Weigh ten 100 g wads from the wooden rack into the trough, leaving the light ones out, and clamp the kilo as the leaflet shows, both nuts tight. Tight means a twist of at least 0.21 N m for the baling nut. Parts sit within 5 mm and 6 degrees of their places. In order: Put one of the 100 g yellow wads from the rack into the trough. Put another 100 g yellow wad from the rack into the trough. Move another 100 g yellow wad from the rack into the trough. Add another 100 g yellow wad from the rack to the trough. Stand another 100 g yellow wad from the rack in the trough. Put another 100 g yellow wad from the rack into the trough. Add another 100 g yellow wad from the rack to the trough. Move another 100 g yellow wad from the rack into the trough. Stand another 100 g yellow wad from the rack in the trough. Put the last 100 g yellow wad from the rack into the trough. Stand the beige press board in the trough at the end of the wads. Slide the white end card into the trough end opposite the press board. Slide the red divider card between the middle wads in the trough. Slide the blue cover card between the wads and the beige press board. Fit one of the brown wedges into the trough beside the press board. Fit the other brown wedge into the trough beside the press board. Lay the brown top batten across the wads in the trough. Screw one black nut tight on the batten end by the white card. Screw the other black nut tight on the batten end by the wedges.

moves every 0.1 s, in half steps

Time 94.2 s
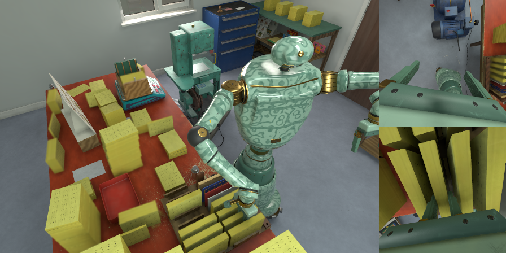C543 R550762374499600500456500590025e503671416 L677691409503597476401500486110e733644466

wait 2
R499496502501500498497
R499472502
R500446500
R500426500
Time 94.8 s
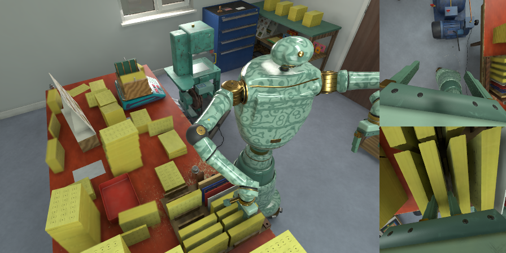C543 R550758374500600500456500590024e501668417 L677691409503597476401500486110e733644466

R500416500
R500404500e491446507
R500394500
R501392503
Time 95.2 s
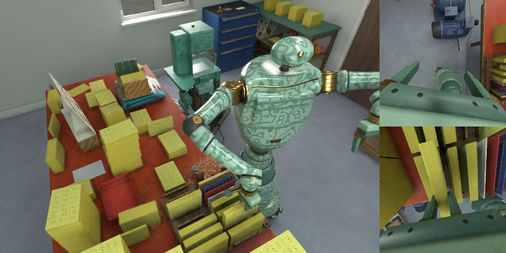C543 R550739374500600500456501590024e498657419 L677691409503597476401500486110e733644466

R501394509499498502500
R499404521499488502500
R499416534499476504500
R500426542499470504500
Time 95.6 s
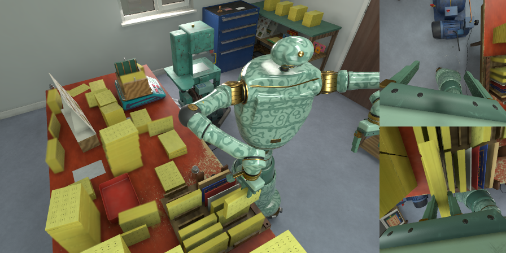C543 R550716378499600498448501585024e494648424 L677691409503597476401500486110e733644466

R500428549499468504500
R499430551499466504500
R501432553499466504500
R501432553499466504500
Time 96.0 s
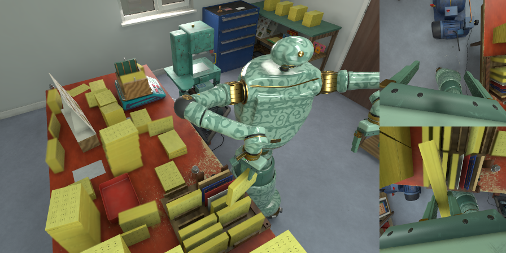C543 R550701389497600496429501570024e490641430 L677691409503597476401500486110e733644466

R499432551499466504500
R499432551499466504500
R501436547499470504500
R500460530499480502500
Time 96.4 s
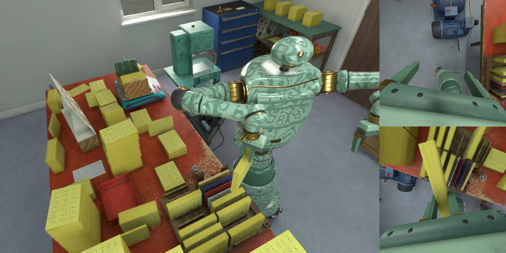C543 R550687400496600493414500551024e487636436 L677691409503597476401500486110e733644466

R501484511
hold
hold
hold
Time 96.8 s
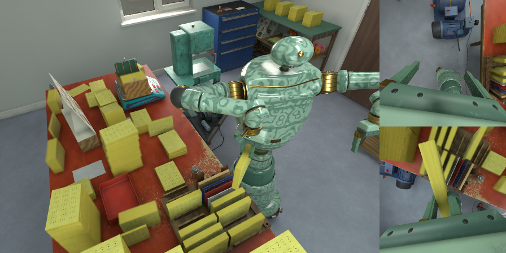C543 R550685401496600493412500548024e487635437 L677691409503597476401500486110e733644466

B499498498
B497495494
B495492489
B493488485
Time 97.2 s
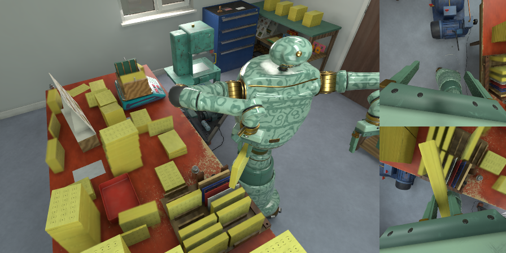C543 R546685403496600494413500549024e484635440 L673691409503597476401500488110e730644465

B491484480
B489481476
B487478472
B485475468
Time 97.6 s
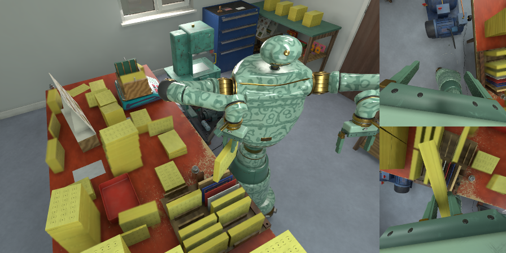C543 R531685410496600494417500555024e471635452 L658691407501597476400500495110e718644459

B483472463
B481470460
B479467457
B478465454
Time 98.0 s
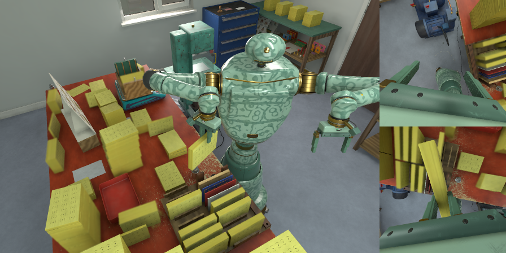C543 R507685426495600494424500565024e452635474 L632691408498597476400500507110e699644452

B477463452
B476461449
B474460447
B473458446
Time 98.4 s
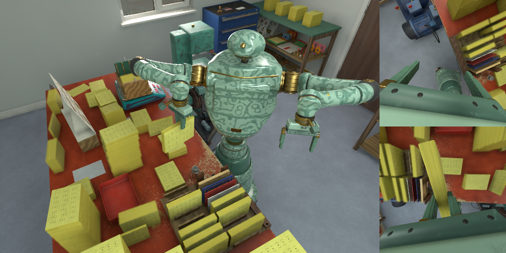C543 R478685450494600495435500576024e432635506 L600691413495597477402500522110e672644447

B473457445
R501498503 B473457443
B473457443
B472456443
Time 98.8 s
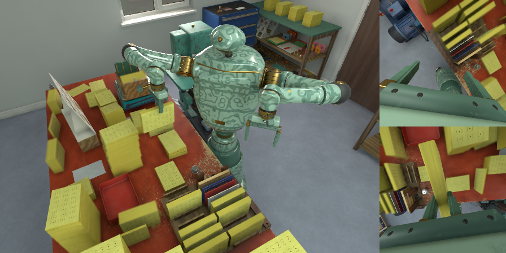C543 R452685482494600496448500586024e416635545 L565691425491597478408500538110e642644446

B472456443
B472457443
B473458444
B474459446
